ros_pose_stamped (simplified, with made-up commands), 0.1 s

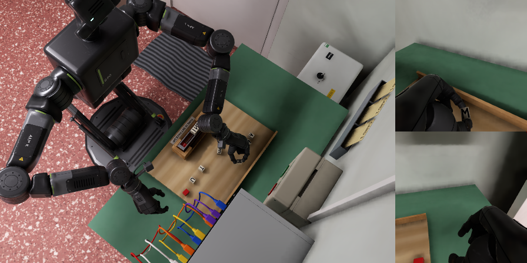R 518 -263 940, 31 43 -85, 81 -59 0, 19, tips 15 23 124, 15 71 126, 6 43 74, -10 40 66, -22 39 60. L 643 54 870, 39 -34 -85, -67 -74 -1, 9, tips 15 -29 124, 15 -61 126, 6 -44 68, -10 -40 60, -21 -39 54. Base. Camera 724 -405 2246, -19 31 -93, 80 60 3
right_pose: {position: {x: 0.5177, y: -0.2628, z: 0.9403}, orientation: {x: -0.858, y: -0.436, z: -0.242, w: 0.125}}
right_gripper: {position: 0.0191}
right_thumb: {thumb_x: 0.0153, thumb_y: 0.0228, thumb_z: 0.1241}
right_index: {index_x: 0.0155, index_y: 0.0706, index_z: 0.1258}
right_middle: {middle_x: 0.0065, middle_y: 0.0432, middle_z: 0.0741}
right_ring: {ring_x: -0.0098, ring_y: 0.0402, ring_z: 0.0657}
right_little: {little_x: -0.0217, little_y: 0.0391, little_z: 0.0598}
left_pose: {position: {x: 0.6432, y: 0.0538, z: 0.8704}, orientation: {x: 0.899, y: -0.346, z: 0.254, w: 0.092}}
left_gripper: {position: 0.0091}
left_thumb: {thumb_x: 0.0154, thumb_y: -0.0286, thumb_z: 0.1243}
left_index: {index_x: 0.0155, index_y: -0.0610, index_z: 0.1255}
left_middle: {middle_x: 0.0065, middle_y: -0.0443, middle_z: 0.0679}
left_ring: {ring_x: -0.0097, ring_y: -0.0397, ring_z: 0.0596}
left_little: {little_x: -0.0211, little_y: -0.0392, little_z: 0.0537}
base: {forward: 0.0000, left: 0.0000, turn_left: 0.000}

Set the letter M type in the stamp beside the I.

right_pose: {position: {x: 0.5175, y: -0.2628, z: 0.9404}, orientation: {x: -0.858, y: -0.436, z: -0.242, w: 0.125}}
right_gripper: {position: 0.0193}
right_thumb: {thumb_x: 0.0155, thumb_y: 0.0227, thumb_z: 0.1242}
right_index: {index_x: 0.0154, index_y: 0.0704, index_z: 0.1258}
right_middle: {middle_x: 0.0065, middle_y: 0.0433, middle_z: 0.0743}
right_ring: {ring_x: -0.0099, ring_y: 0.0403, ring_z: 0.0655}
right_little: {little_x: -0.0214, little_y: 0.0388, little_z: 0.0595}
left_pose: {position: {x: 0.6037, y: 0.0466, z: 0.9063}, orientation: {x: 0.872, y: -0.406, z: 0.253, w: 0.101}}
left_gripper: {position: 0.0000}
left_thumb: {thumb_x: 0.0164, thumb_y: -0.0404, thumb_z: 0.1213}
left_index: {index_x: 0.0175, index_y: -0.0508, index_z: 0.1223}
left_middle: {middle_x: 0.0064, middle_y: -0.0443, middle_z: 0.0655}
left_ring: {ring_x: -0.0097, ring_y: -0.0408, ring_z: 0.0573}
left_little: {little_x: -0.0207, little_y: -0.0395, little_z: 0.0522}
base: {forward: -0.0001, left: 0.0000, turn_left: 0.000}
